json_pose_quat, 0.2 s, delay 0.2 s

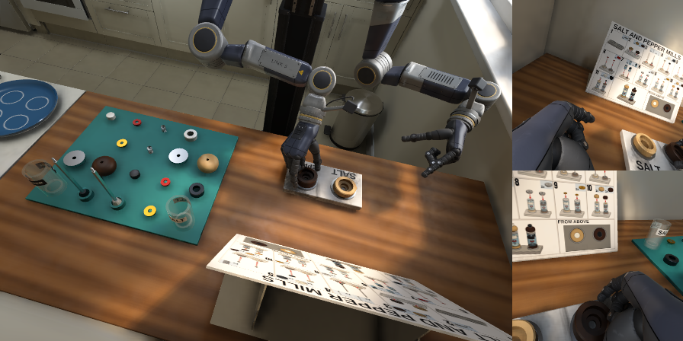R 504 126 891, 27 38 -88, 81 -58 0, 48, tips 15 3 124, 15 90 126, 6 44 74, -10 40 66, -21 39 60. L 403 391 950, 30 -81 -50, -94 -34 0, 72, tips 15 12 123, 15 -106 124, 6 -44 74, -10 -40 66, -22 -39 59. Base. Camera 928 48 1463, -57 -8 -82, -24 97 7
{"right": {"position": [0.504, 0.126, 0.891], "rotation": [0.111, -0.862, -0.444, -0.216], "gripper": 0.048, "thumb": [0.015, 0.003, 0.124], "index": [0.015, 0.090, 0.126], "middle": [0.006, 0.044, 0.074], "ring": [-0.010, 0.040, 0.066], "little": [-0.021, 0.039, 0.060]}, "left": {"position": [0.403, 0.391, 0.950], "rotation": [0.285, 0.709, -0.498, 0.410], "gripper": 0.072, "thumb": [0.015, 0.012, 0.123], "index": [0.015, -0.106, 0.124], "middle": [0.006, -0.044, 0.074], "ring": [-0.010, -0.040, 0.066], "little": [-0.022, -0.039, 0.059]}, "base": [0.000, 0.000, 0.000]}

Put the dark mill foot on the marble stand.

{"right": {"position": [0.513, 0.104, 0.918], "rotation": [0.112, -0.862, -0.444, -0.216], "index": [0.015, 0.090, 0.125]}, "left": {"rotation": [0.285, 0.709, -0.498, 0.409], "middle": [0.006, -0.043, 0.075], "little": [-0.021, -0.039, 0.060]}}
